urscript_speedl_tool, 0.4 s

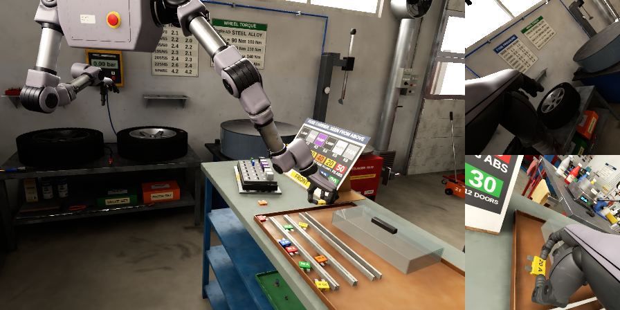R 345 465 960, 3 100 0, 98 -3 -18, 13, tips 15 25 108, 22 64 110, 5 44 64, -12 41 56, -27 39 53. L -618 198 1541, 0 88 48, -25 46 -85, 96, tips 15 12 123, 26 -105 124, 5 -106 125, -16 -106 122, -40 -102 103. Base. Camera 508, 2 29 96, 100 -5 0

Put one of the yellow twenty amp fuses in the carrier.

speedl(in_tool([0.065, -0.014, -0.024, -0.02, 0.00, 0.02]), a=5) # right
rq_move(255) # right
set_thumb([0.000, 0.000, 0.000]) # right
set_index([0.000, 0.000, 0.000]) # right
set_middle([0.000, 0.000, 0.000]) # right
set_ring([0.000, 0.000, 0.000]) # right
set_little([0.000, 0.000, 0.000]) # right
speedl(in_tool([0.000, 0.000, 0.000, 0.00, 0.00, 0.00]), a=5) # left
rq_move(0) # left
set_thumb([0.000, 0.000, 0.000]) # left
set_index([0.000, 0.000, 0.000]) # left
set_middle([0.000, 0.000, 0.000]) # left
set_ring([0.000, 0.000, 0.000]) # left
set_little([0.000, 0.000, 0.000]) # left
set_base([0.000, 0.000, 0.000])
